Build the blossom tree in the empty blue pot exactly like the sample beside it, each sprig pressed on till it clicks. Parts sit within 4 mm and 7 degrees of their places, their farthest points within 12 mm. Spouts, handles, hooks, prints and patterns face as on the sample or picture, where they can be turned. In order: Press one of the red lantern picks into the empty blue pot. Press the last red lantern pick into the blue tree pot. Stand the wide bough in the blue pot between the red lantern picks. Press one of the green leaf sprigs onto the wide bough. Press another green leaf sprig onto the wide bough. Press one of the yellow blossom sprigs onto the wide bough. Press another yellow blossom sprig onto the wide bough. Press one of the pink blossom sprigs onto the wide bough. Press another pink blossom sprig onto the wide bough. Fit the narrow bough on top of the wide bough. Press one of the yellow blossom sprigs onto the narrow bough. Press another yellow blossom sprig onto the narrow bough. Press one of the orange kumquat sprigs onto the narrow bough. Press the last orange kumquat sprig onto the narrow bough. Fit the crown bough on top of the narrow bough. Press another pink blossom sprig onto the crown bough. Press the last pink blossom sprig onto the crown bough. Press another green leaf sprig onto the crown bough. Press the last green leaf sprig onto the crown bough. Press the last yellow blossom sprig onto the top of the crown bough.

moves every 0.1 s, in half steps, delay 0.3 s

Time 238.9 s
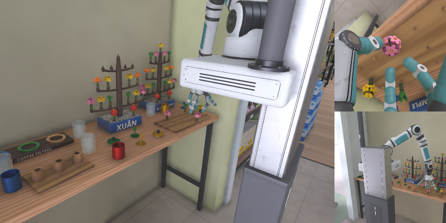C521 R551604543500600500429500571044t500470646i613464629m517524647r483524647l389464631e556447504

hold
R499498496
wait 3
R499506498
R497514500
R497524500
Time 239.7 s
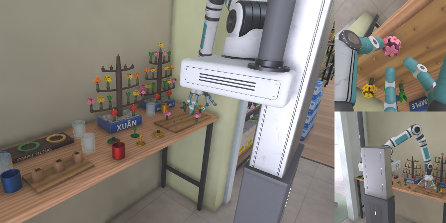C521 R550604542500600500429500571044t500470646i613464629m517524647r483524647l389464631e556447504

R499530498t500501500m499498500r501499500
R500524497t500502499m498498499r501498499
R502516499t500508497i497501503m495494497r504494497l501500500
R502508499t500502500i500499500m498498500r501498500l498499498
Rt500504501m498496501r503497501
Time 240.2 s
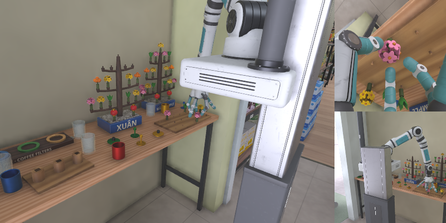C521 R550609543500600500429500571043t500471646i613464629m517524647r483524647l389464631e555451506

R500500497t500505502r503495502
R500500497t500503501m498497501r502497501
Rt500499500m500499500
R500496497t500512493i499501501m493490494r507491494l501500501
R500482497t500524485i496502504m487482487r513483487l504501503
